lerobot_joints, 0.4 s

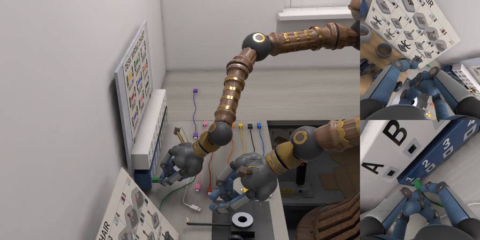R joints -16 93 -119 68 52 -64 -81, 820 290 60, 74 3 -68, -67 -7 -74, 0, tips 0 22 142, 12 3 176, 0 -24 106, -10 1 175. L joints 105 117 -106 128 50 -20 -116, 598 602 241, 77 7 -63, 63 5 78, 0, tips 0 -22 143, 20 0 178, 0 24 105, -20 0 178. Torso joints 189. Base. Camera 507 1443 962, 17 -85 -49, -98 -17 -6
{"right_j1.pos": -15.6, "right_j2.pos": 93.2, "right_j3.pos": -119.0, "right_j4.pos": 68.1, "right_j5.pos": 51.5, "right_j6.pos": -63.9, "right_j7.pos": -80.6, "right_grip.pos": 0, "right_thumb_x.pos": 0.0, "right_thumb_y.pos": 22.2, "right_thumb_z.pos": 141.8, "right_index_x.pos": 11.6, "right_index_y.pos": 2.6, "right_index_z.pos": 175.6, "right_middle_x.pos": 0.0, "right_middle_y.pos": -23.8, "right_middle_z.pos": 105.9, "right_ring_x.pos": -10.2, "right_ring_y.pos": 0.8, "right_ring_z.pos": 174.6, "left_j1.pos": 105.5, "left_j2.pos": 117.2, "left_j3.pos": -106.0, "left_j4.pos": 128.3, "left_j5.pos": 50.3, "left_j6.pos": -19.9, "left_j7.pos": -115.7, "left_grip.pos": 0, "left_thumb_x.pos": 0.0, "left_thumb_y.pos": -21.9, "left_thumb_z.pos": 142.6, "left_index_x.pos": 20.3, "left_index_y.pos": 0.0, "left_index_z.pos": 178.4, "left_middle_x.pos": 0.0, "left_middle_y.pos": 24.4, "left_middle_z.pos": 105.1, "left_ring_x.pos": -19.8, "left_ring_y.pos": -0.2, "left_ring_z.pos": 178.4, "t1.pos": 188.5, "forward.pos": 0.0, "left.pos": 0.0, "turn_left.pos": 0.0}

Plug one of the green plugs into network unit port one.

{"right_j1.pos": -15.5, "right_j2.pos": 93.1, "right_j3.pos": -119.1, "right_j4.pos": 68.4, "right_j5.pos": 51.1, "right_j6.pos": -63.8, "right_j7.pos": -80.3, "right_grip.pos": 0, "right_thumb_x.pos": 0.0, "right_thumb_y.pos": 34.6, "right_thumb_z.pos": 120.7, "right_index_x.pos": -9.5, "right_index_y.pos": 0.2, "right_index_z.pos": 161.4, "right_middle_x.pos": 0.0, "right_middle_y.pos": -25.5, "right_middle_z.pos": 113.4, "right_ring_x.pos": 7.8, "right_ring_y.pos": -0.6, "right_ring_z.pos": 162.6, "left_j1.pos": 105.6, "left_j2.pos": 117.2, "left_j3.pos": -105.9, "left_j4.pos": 128.4, "left_j5.pos": 50.3, "left_j6.pos": -19.9, "left_j7.pos": -115.6, "left_grip.pos": 0, "left_thumb_x.pos": 0.0, "left_thumb_y.pos": -33.9, "left_thumb_z.pos": 121.7, "left_index_x.pos": 20.2, "left_index_y.pos": 0.1, "left_index_z.pos": 178.4, "left_middle_x.pos": 0.0, "left_middle_y.pos": 25.6, "left_middle_z.pos": 113.0, "left_ring_x.pos": -19.4, "left_ring_y.pos": -0.2, "left_ring_z.pos": 177.8, "t1.pos": 188.5, "forward.pos": 0.1, "left.pos": 0.0, "turn_left.pos": 0.0}
